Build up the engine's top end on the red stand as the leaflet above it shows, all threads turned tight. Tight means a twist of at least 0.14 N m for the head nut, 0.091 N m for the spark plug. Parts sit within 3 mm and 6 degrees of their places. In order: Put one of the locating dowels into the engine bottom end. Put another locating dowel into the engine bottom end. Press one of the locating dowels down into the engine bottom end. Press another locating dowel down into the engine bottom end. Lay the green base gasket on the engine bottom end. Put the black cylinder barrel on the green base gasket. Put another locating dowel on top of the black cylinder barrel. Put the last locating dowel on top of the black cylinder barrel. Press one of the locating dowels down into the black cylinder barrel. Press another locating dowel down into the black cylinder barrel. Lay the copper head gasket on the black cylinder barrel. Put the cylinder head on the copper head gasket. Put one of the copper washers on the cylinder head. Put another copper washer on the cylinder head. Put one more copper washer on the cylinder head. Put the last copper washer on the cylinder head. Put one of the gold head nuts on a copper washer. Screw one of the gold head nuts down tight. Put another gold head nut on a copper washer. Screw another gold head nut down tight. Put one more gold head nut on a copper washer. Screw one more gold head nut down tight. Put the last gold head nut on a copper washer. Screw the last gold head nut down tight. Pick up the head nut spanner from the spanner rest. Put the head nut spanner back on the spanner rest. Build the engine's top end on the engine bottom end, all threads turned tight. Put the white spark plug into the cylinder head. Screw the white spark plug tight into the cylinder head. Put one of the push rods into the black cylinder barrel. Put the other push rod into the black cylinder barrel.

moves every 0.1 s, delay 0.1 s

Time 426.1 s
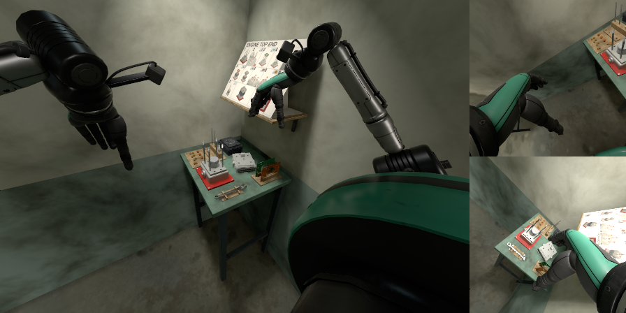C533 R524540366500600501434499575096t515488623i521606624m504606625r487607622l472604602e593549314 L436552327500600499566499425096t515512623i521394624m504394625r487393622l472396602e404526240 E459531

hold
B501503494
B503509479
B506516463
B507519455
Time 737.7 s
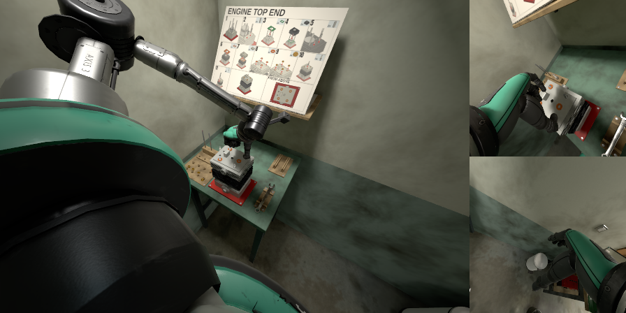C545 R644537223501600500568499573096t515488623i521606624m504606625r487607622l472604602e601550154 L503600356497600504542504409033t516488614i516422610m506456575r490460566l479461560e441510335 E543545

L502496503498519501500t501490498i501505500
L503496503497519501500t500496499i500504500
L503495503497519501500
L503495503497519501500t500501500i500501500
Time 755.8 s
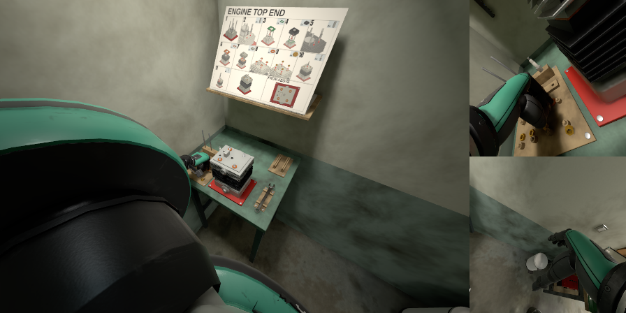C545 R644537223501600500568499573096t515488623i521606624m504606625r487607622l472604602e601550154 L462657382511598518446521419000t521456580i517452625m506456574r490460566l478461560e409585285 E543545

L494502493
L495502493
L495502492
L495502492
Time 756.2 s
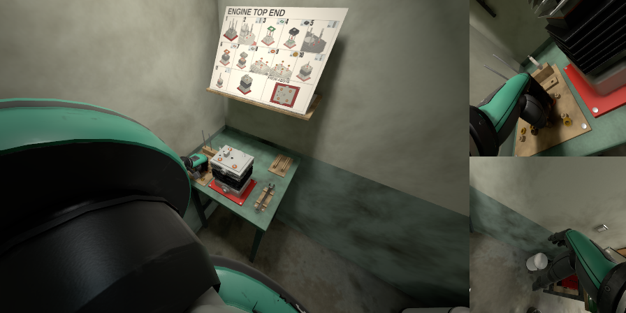C545 R644537223501600500568499573096t515488623i521606624m504606625r487607622l472604602e601550154 L460657379511598518446521419000t521456580i517452625m506456574r490460566l478461560e407583283 E543545

L496502494
L497501495
L498497497
L499492499
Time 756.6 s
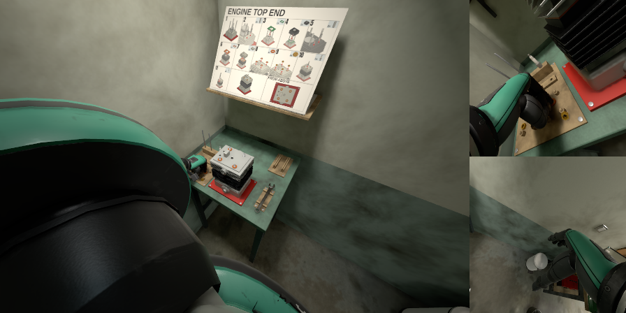C545 R644537223501600500568499573096t515488623i521606624m504606625r487607622l472604602e601550154 L459657377511598518445521419000t521456580i517452625m506456574r490460566l478461560e406582281 E543545

L500485500
L500481500
L500483500
L500488500
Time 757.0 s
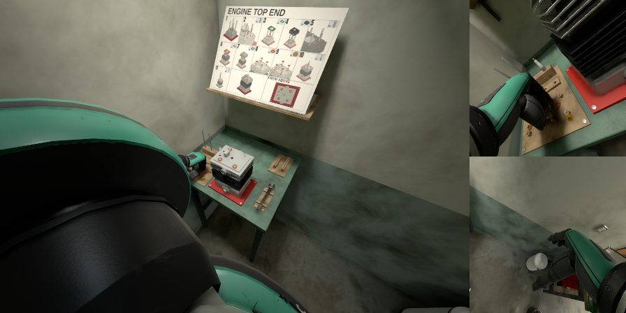C545 R644537223501600500568499573096t515488623i521606624m504606625r487607622l472604602e601550154 L459651377511598518446521419000t521456580i517452625m506456574r490460566l478461560e405581279 E543545

L500493500
hold
hold
hold
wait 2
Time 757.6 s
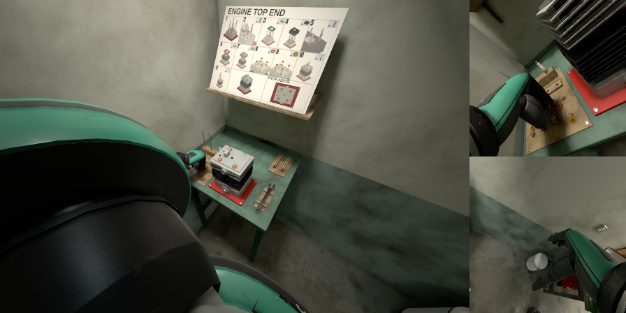C545 R644537223501600500568499573096t515488623i521606624m504606625r487607622l472604602e601550154 L459649377511598518446521419000t521456580i517452625m506456574r490460566l478461560e404581278 E543545

hold
Lt500500502i499497501
Lt499501516i498483504
Lt497518538i498467504
Lt495546540i499457500l501500500
Lt496550524i500462496
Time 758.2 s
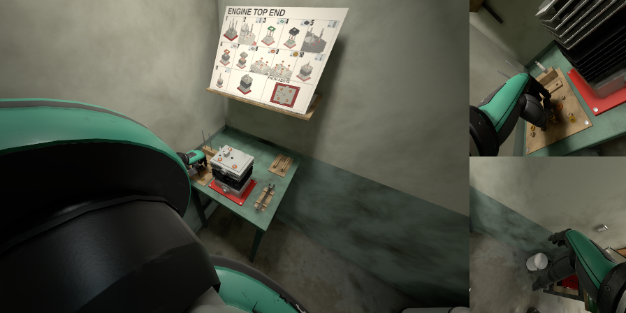C545 R644537223501600500568499573096t515488623i521606624m504606625r487607622l472604602e601550154 L459649377511598518445521419007t519465610i515428629m506456574r490460566l478461560e404581278 E543545

Lt498535505i500477496
Lt499517498i500485496
hold
hold
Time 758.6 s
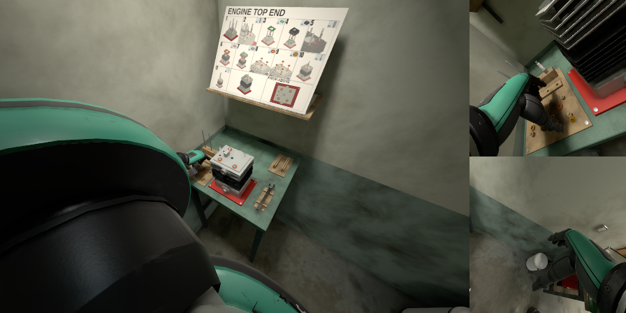C545 R644537223501600500568499573096t515488623i521606624m504606625r487607622l472604602e601550154 L459649377511598518445521419069t515511623i515398625m506456574r490460566l478461560e404581278 E543545

hold
hold
L500501500498499501500t500493501i500503501
L500502501496499502500t500488502i500509501
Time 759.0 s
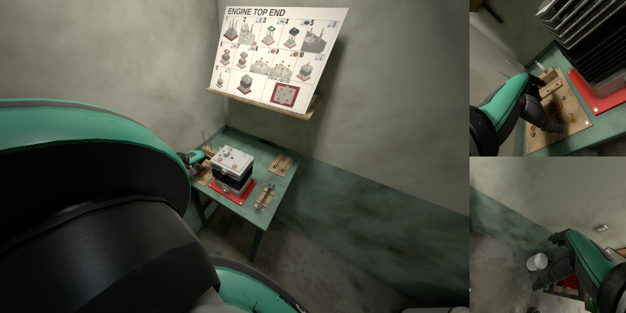C545 R644537223501600500568499573096t515488623i521606624m504606625r487607622l472604602e601550154 L458649377511598518446521419070t515512623i515397625m506456574r490460566l478461560e404581278 E543545

L501502502494500504500t500486500i500512501
L501503503492500505500t500487494i500510496
L502505504491500506500t500489488i500509490
L502507504491500506500t501489484i500511483
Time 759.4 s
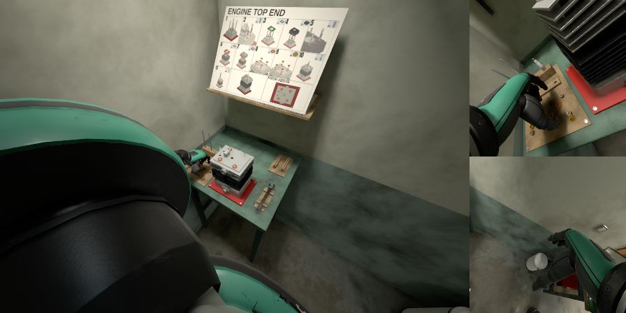C545 R644537223501600500568499573096t515488623i521606624m504606625r487607622l472604602e601550154 L459650378505599508445510417044t515493621i515412623m506456574r490460566l478461560e405581282 E543545

L501510503493500505500t501490488i501511486
L501514501495500503500t501488493i501510492
L500515500t501490498i501510498
L500512500t500499499i500502499r500500499l501499499
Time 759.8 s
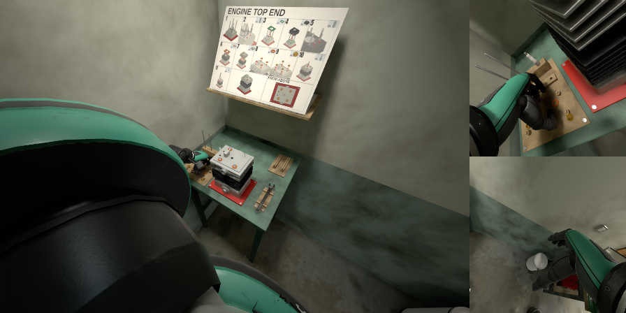C545 R644537223501600500568499573096t515488623i521606624m504606625r487607622l472604602e601550154 L459655378499600499445499417023t516479607i516426607m506456574r490460566l478461560e407581288 E543545

Lt500499499i500502499m500500497r500500497l501499498
L500501500t500501500i500502500m500500501r501500500l501500500
Lt500499500m500500501r500500501l500500501
Li500500501l500500501
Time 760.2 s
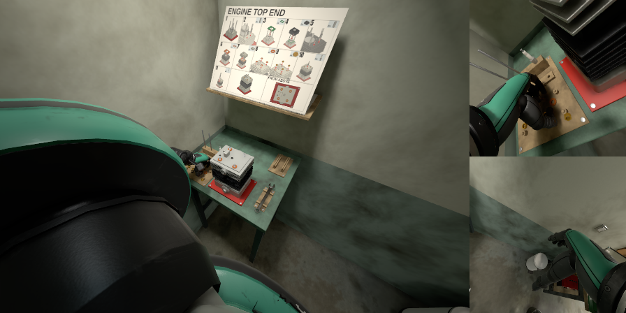C545 R644537223501600500568499573096t515488623i521606624m504606625r487607622l472604602e601550154 L459658378499600499445499417019t517477606i517431607m506456574r490460565l479461559e408582289 E543545

Lt500496499i500502499m500500498r500500498l500500499
Lt501500500i500501500m500500501r500499500l501500500
Lt500498500i500503500m500500499r500500499l500500499
Lt500499501i500500501m500500501r500500501l500500501
Lt500499500i500501500l500500501
L500500500i500499500
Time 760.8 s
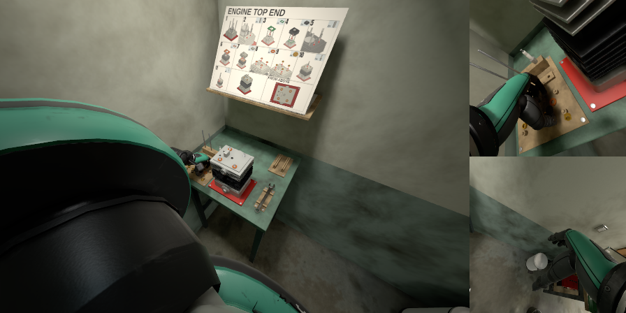C545 R644537223501600500568499573096t515488623i521606624m504606625r487607622l472604602e601550154 L459657378499600499445499417015t517475606i517433608m506457574r490460566l479461559e408582288 E543545

hold
L500501500
L500503500
L500506500
L500508500
L500509500
